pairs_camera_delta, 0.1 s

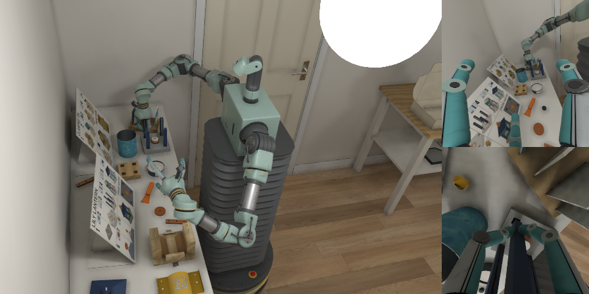R -425 -105 2222, -8 75 65, 96 -11 25, 13, tips 0 -11 146, 14 7 147, -15 8 147. L -229 89 1596, -43 -56 71, 89 -39 23, 142, tips 0 82 147, 71 -41 147, -71 -41 147. Base. Camera 1491, 9 -76 -65

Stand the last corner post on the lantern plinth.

R: position x=+0 y=+5 z=+3 rotation rx=+0.0 ry=-0.1 rz=+0.2 grip=-13 thumb thumb_x=+0 thumb_y=+6 thumb_z=-3 index index_x=-14 index_y=-4 index_z=-6 middle middle_x=+15 middle_y=-5 middle_z=-7 | L: position x=+0 y=+0 z=+0 | base forward=+0 left=+0 turn_left=+0.0
